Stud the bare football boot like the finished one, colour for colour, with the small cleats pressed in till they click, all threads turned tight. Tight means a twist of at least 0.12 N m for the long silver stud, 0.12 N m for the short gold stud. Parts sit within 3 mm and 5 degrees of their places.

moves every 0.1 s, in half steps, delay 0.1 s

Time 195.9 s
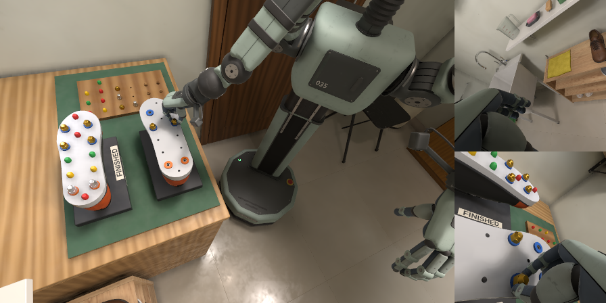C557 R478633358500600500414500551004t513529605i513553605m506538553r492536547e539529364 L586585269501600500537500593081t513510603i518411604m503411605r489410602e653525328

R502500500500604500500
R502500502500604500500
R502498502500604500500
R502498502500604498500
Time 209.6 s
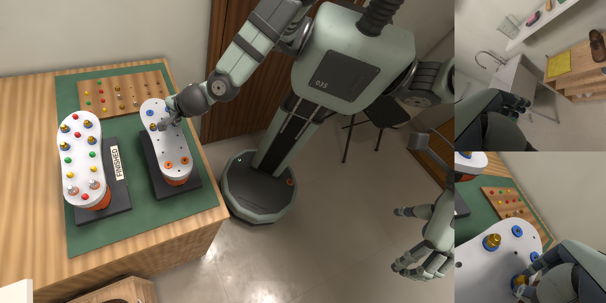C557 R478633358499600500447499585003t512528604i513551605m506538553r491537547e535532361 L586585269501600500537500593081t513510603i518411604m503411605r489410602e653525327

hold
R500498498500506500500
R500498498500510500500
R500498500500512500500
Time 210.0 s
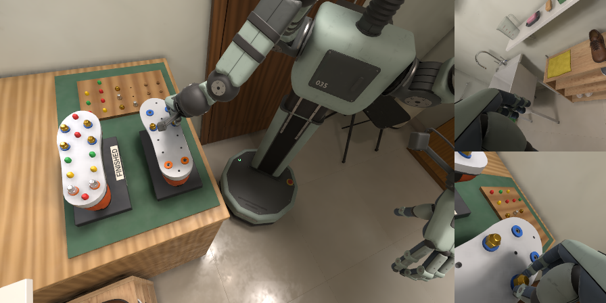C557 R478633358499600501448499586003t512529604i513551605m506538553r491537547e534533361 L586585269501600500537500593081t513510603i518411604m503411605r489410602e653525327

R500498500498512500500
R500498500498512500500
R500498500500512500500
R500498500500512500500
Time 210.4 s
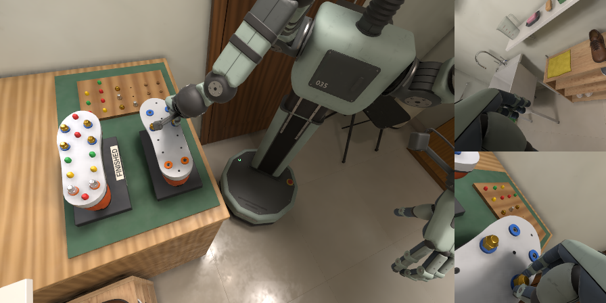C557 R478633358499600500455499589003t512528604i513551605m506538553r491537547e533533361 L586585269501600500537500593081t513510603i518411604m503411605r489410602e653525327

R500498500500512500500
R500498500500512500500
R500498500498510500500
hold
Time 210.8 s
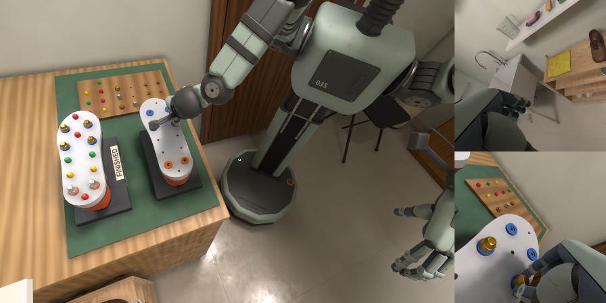C557 R478633358499600501461499592003t511528604i513551605m506538553r491537547e531533361 L586585269501600500537500593081t513510603i518411604m503411605r489410602e653525327

R500498500500504500500
hold
hold
R502498500500482500500t512524489i504478490
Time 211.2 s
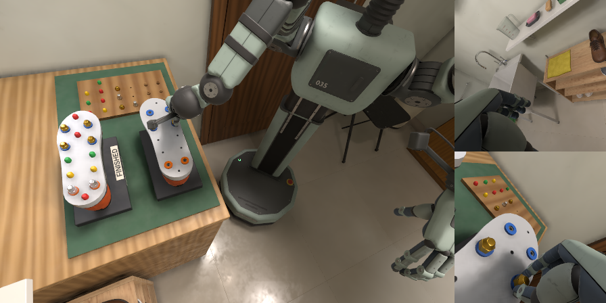C557 R478633358499600501463499593003t511528604i513551605m506538553r491537547e531534361 L586585269501600500537500593081t513510603i518411604m503411605r489410602e653525327

R502498502500460500500t505508498i501492498
R502498502498452500500t500499500i499500500
R502498500498454500500t499499500i499501500
R502498502500472500500t499499500
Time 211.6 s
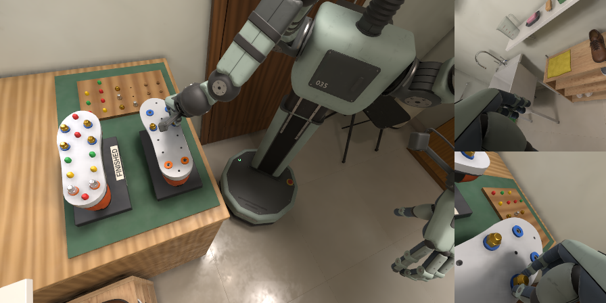C557 R478633358499600500438499578005t512527604i513553606m506538553r491537547e537531362 L586585269501600500537500593081t513510603i518411604m503411605r489410602e653525327

Rt499499500i500500499
R500498502500498500500t499497499i500502499
R500498502500494500500t500493500i500506499m500499502r500499502
R500498502500462500500i500506500m500499503r500498505
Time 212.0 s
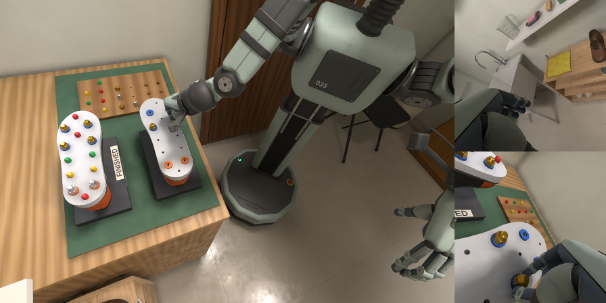C557 R478633358499600500431499572008t511526604i513555605m506538553r491537547e538530362 L586585269501600500537500593081t513510603i518411604m503411605r489410602e653525327

R502494502500434500500i500503500m500498506r501498505
R502482504500450500500t501498500m500499506r501498506
R500474504i500499500m500500505
R498482502t501500500m500501504r500500503
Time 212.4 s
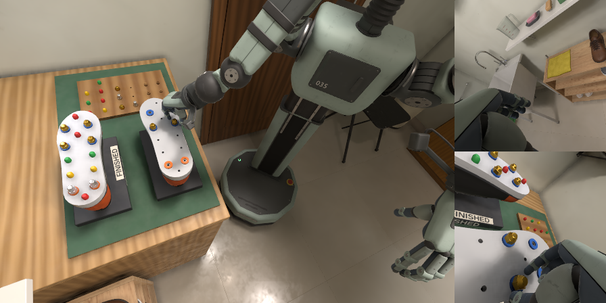C557 R478631358500600501411499545015t512520604i513559605m506536559r492534553e542526366 L586585269501600500537500593081t513510603i518411604m503411605r489410602e653525328

Rm500500502
hold
hold
hold
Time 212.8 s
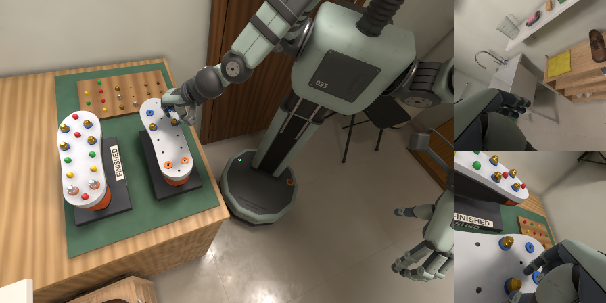C557 R478629357500600501411500545015t513520604i513559605m506536562r492534555e542526366 L586585269501600500537500593081t513510603i518411604m503411605r489410602e653525327

hold
R500498504
hold
hold
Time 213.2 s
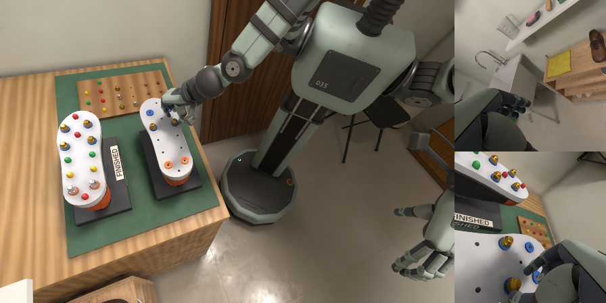C557 R478629358500600501411499545015t513520604i513559605m506536562r492534555e542526366 L586585269501600500537500593081t513510603i518411604m503411605r489410602e653525327

hold
hold
R499486506500496500500
R495474510500492500500
R482476524500484500500
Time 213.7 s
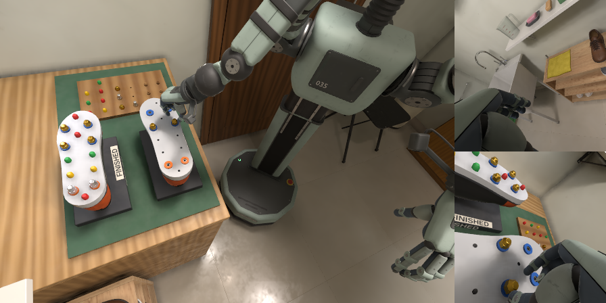C557 R477626358500600501409499543015t513520604i513559605m506536562r492534555e543524369 L586585269501600500537500593081t513510603i518411604m503411605r489410602e653525327

R465484541500476500500
R452492552498470500500
R447498559498466500500
R445498559500464500500
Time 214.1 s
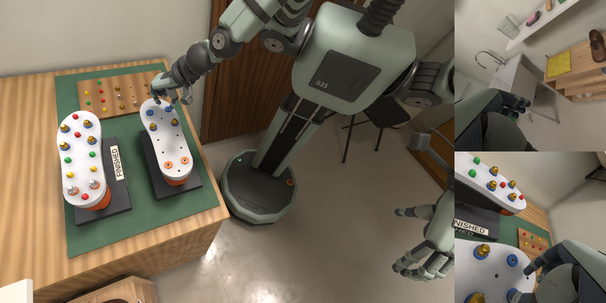C557 R467624369500600500402500522015t513520604i513559605m506536562r492534555e535520377 L586585269501600500537500593081t513510603i518411604m503411605r489410602e653525327

R445498559500464500500
R447500559500464500500e439494563
R447500561500462500500e446502551
R447504559500462500500e447510539
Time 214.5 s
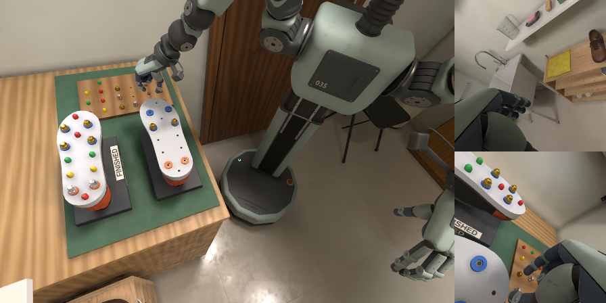C557 R455624382500600500400500494015t513520604i513559605m506536562r492534555e521519391 L586585269501600500537500593081t513510603i518411604m503411605r489410602e653525327

R449512556500464502500e440520531
R452528554500464502500e430532526
R456540550500462500500e422544523
R462550545500462500500e419556519
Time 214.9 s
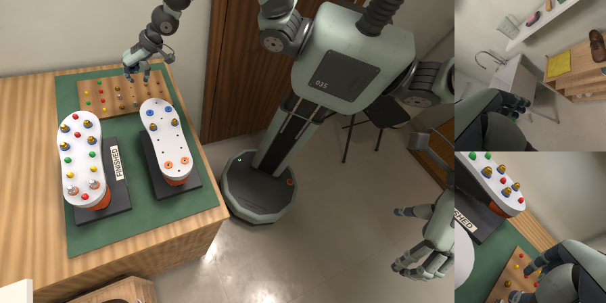C557 R443631395500600501407500464015t513520604i513559605m506536562r492534555e506526397 L586585269501600500537500593081t513510603i518411604m503411605r489410602e653525327

R465556541500464502500e422560529
R469560535500464502500
R474564530500464502500
R480568526500464500500
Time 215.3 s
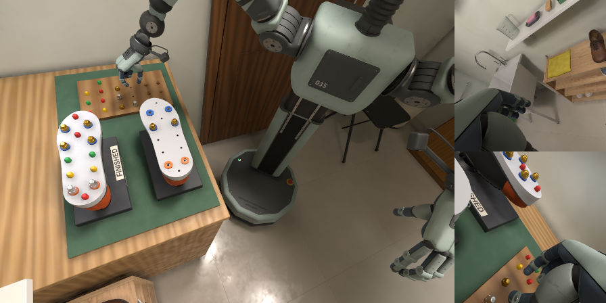C557 R436644402500600501418500442015t513520604i513559605m506536562r492534555e490539406 L586585269501600500537500593081t513510603i518411604m503411605r489410602e653525327

R485570517498466500500
R493564509498468502500
R498554504500472502500
R502540504500480502500
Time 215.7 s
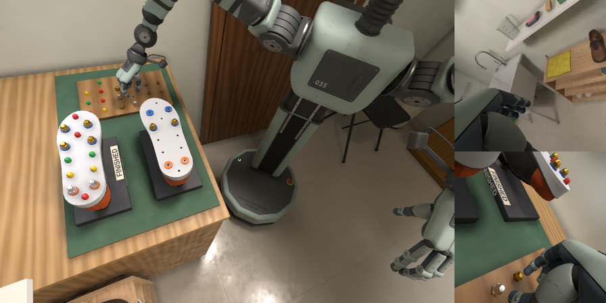C557 R433660405499600501436500423015t513520604i513559605m506536562r492534555e481554415 L585585269501600500537500593081t513510603i518411604m503411605r489410602e653525327

R502526502500488500500
R502516502500494500500
R504510500
R502504500
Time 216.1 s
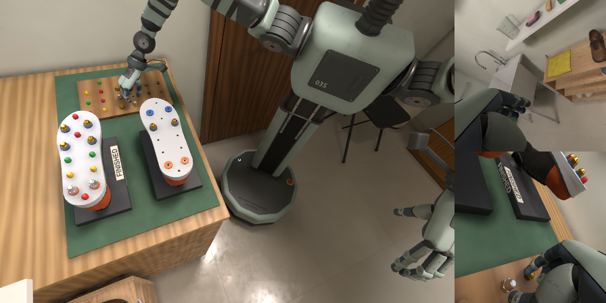C557 R434663405499600501440500420015t513520604i513559605m506536562r492534555e479559417 L586585269501600500537500593081t513510603i518411604m503411605r489410602e653525327

hold
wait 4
R504498500
hold
hold
